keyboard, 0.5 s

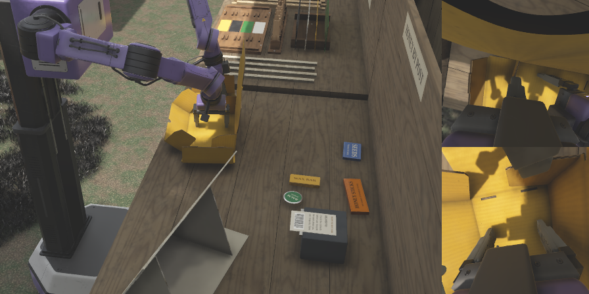R -28 992 1602, 1 94 34, 100 0 -3, 91. L 9 922 1685, 24 97 -1, -3 0 -100, 0. Base. Camera 1011, 0 56 83, 100 0 0

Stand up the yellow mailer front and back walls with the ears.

R> a7 r85 s38 k7 x1 L> s1
